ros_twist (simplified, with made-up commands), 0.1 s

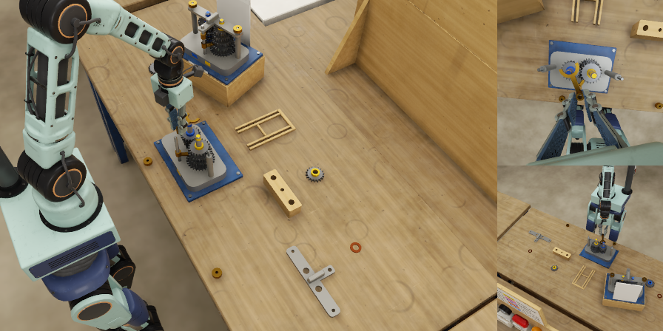R 375 147 203, -1 0 -100, 37 -93 0, 17. Base. Camera 86 -751 1301, 29 50 -81, 87 -50 0

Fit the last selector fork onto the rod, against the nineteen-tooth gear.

twist: {linear: {x: -0.060, y: 0.006, z: -0.030}, angular: {x: 0.00, y: 0.00, z: 0.08}}
gripper: {position: 0.000}
cmd_vel: {linear: {x: 0.000, y: 0.000}, angular: {z: 0.00}}
